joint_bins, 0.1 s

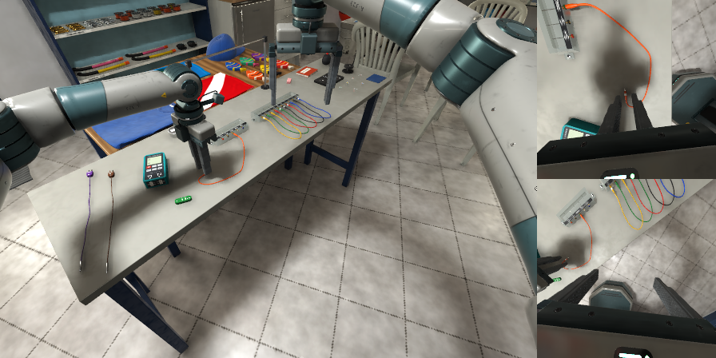R joints 100 15 -81 62 -87 105 -132, 732 -100 231, 0 0 -100, 0 -100 0, 128. L joints 89 30 -92 83 -91 87 -171, 692 179 35, 0 0 -100, -69 -72 0, 24. Torso joints 610. Camera 138 -2 537, 70 -2 -71, -3 -100 0

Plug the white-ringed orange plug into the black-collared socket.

128 128 128 128 128 128 128 255 126 128 127 128 127 127 129 48 128
